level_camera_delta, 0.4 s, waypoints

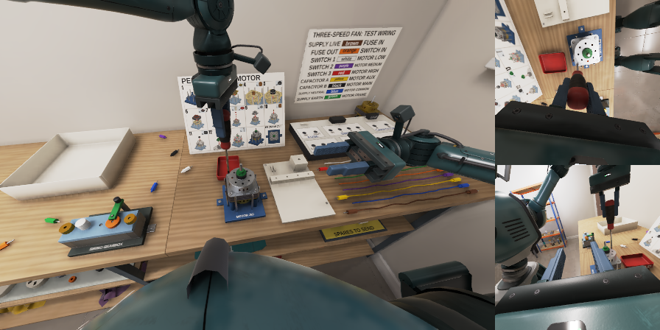R 163 231 247, -99 0 -16, -16 0 99, 48. L -57 213 338, 1 100 0, -24 0 -97, 29. Base. Head -10 45. Camera 472, 0 71 71, 100 0 0

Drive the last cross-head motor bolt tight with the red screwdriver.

R500500500 L500504502499418500471 B500500500 E500500
